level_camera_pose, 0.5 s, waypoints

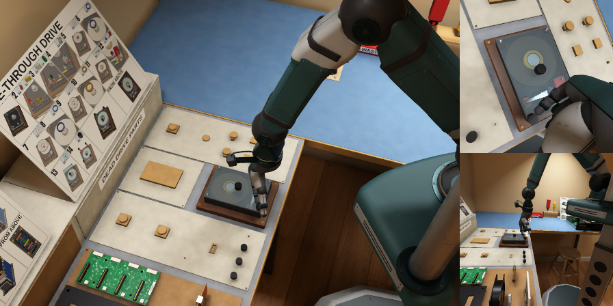R 71 1060 680, 8 80 -60, -10 60 79, 47, tips 15 3 124, 16 87 126, 6 44 74. Base. Camera 1145, 0 79 62, 100 0 0
R518765420508580440490560579047t500500500i500500500m500500500 B500500500

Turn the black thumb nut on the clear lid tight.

R520765422558580483423560523048i500502500m499500500
